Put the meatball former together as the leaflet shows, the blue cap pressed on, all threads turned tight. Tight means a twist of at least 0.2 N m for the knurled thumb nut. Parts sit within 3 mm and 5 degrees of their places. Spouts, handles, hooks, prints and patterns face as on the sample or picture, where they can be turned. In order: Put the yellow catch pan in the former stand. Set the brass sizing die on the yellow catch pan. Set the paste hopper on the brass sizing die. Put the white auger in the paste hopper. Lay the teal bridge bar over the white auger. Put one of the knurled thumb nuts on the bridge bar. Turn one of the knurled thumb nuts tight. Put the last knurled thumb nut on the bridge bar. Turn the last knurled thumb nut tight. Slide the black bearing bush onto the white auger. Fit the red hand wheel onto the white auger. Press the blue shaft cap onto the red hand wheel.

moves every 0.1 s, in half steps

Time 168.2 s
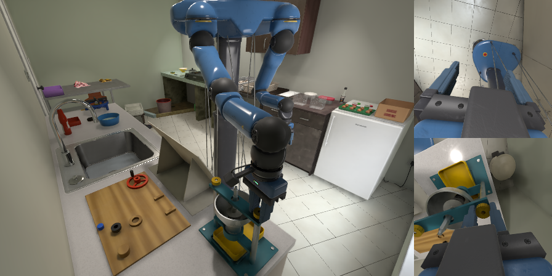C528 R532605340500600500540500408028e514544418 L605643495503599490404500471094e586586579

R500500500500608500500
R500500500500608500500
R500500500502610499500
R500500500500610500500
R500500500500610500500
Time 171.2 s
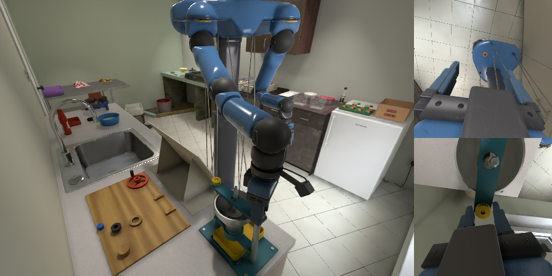C528 R533605340500600500545500589039e514543418 L605643495503599490404500471094e586586579

R498500501500390500500
R500500500500390500500
R500498500500390500500
R500498500500390500500
R500500500500390500500
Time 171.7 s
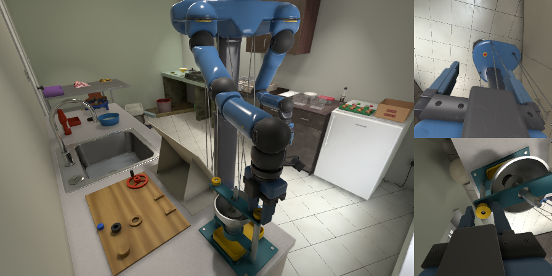C528 R532605340500600500444500583039e514543418 L605643495503599490404500471094e586586579

R500500500500392500500
R501498502500392500500
R501498502500390500500
R500500500500390500500
R498500501500392500500
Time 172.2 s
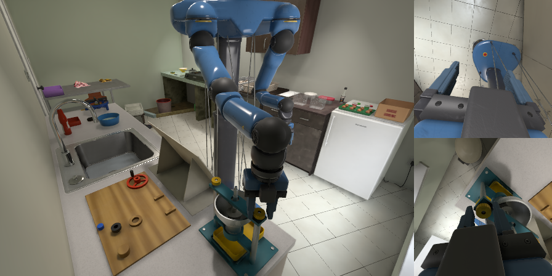C528 R532605340500600500400500494039e514544418 L605643495503599490404500471094e586586579

R498498501500392500500
R500500500500390500500
R500500500500390500500
R500498500500390500500
R500498500500390500500
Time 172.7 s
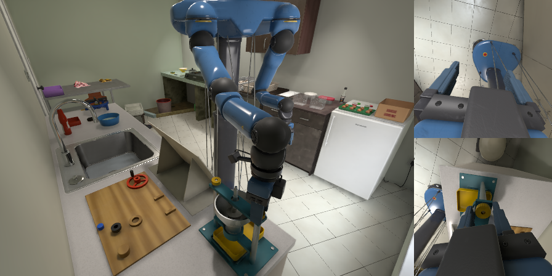C528 R532605340500600500455500411039e514544418 L605643495503600490404500471094e586586579

R500498500500392500500
R500500500500392500500
R500500500500390500500
R501498502500390500500
R501498502500392500500
